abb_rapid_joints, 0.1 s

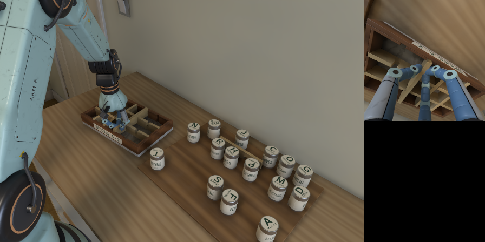R joints -38 33 108 -9 35 -56, 388 290 56, 4 -2 -100, -19 98 -3, 4, tips 0 -13 146, 5 7 143, -5 7 144. Torso joints 317. Base. Camera 26 -410 678, 54 57 -62, 73 -69 1
MoveAbsJ [-37.8,32.9,107.7,-9.0,35.3,-56.1], vmax, fine, tool0;
g_MoveTo 3.8;
Set_thumb [0.0,-13.2,145.6];
Set_index [4.5,6.7,143.4];
Set_middle [-5.4,6.5,143.7];
Set_torso [317.4];
Set_base [0.0,0.0,0.0];

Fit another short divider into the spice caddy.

MoveAbsJ [-37.8,33.5,107.6,-9.1,34.7,-56.0], vmax, fine, tool0;
g_MoveTo 22.0;
Set_thumb [0.0,11.9,129.0];
Set_index [-19.8,-10.9,120.6];
Set_middle [19.5,-11.0,121.4];
Set_base [-0.1,0.1,0.0];
